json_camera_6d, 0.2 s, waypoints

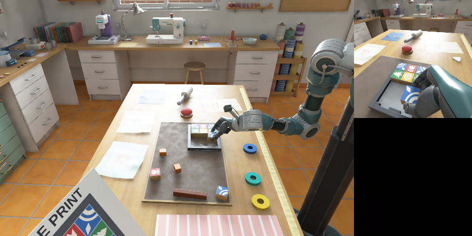R 162 74 1058, -60 66 45, 5 -53 84, 22, tips 15 20 124, 15 70 125, 6 45 62, -10 43 56, -22 42 50. Base. Camera 702, -2 -84 -54
{"arm": {"position": [0.162, 0.074, 1.058], "rotation": [-0.796, -0.532, -0.291, 0.048, -0.534, 0.844], "gripper": 0.022, "thumb": [0.015, 0.020, 0.124], "index": [0.015, 0.070, 0.125], "middle": [0.006, 0.045, 0.062], "ring": [-0.010, 0.043, 0.056], "little": [-0.022, 0.042, 0.050]}, "base": [0.000, 0.000, 0.000]}

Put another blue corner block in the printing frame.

{"arm": {"position": [0.164, 0.088, 1.069], "rotation": [-0.796, -0.532, -0.290, 0.048, -0.533, 0.845], "gripper": 0.007, "thumb": [0.016, 0.035, 0.122], "index": [0.017, 0.055, 0.122], "middle": [0.006, 0.045, 0.062], "ring": [-0.010, 0.043, 0.056], "little": [-0.022, 0.042, 0.050]}, "base": [0.000, 0.001, 0.000]}
